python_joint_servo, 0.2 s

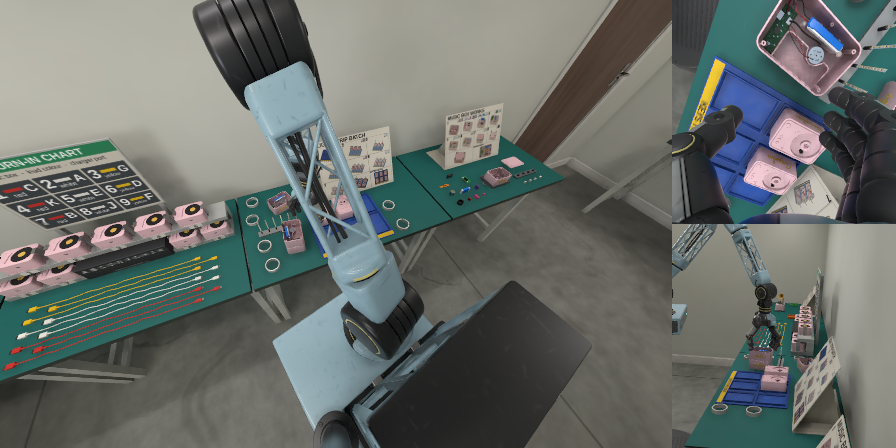R joints -12 31 -28 124 34 34 -58, 570 -88 948, -1 8 -100, 96 27 1, 96, tips 0 -61 176, 30 58 178, 0 58 178, -30 59 178. Torso joints 554. Camera 1 161 1697, 49 -34 -80, -57 -82 0
arm.servo_j([-0.205, 0.545, -0.491, 2.169, 0.592, 0.595, -1.012])
arm.gripper.move(0.096)
arm.move_thumb(0.000, -0.061, 0.176)
arm.move_index(0.030, 0.058, 0.178)
arm.move_middle(0.000, 0.058, 0.178)
arm.move_ring(-0.030, 0.059, 0.178)
torso.move(0.554)

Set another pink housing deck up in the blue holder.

arm.servo_j([-0.238, 0.525, -0.470, 2.186, 0.527, 0.562, -1.076])
arm.gripper.move(0.097)
arm.move_thumb(0.000, -0.062, 0.176)
arm.move_index(0.030, 0.059, 0.178)
arm.move_middle(0.000, 0.059, 0.178)
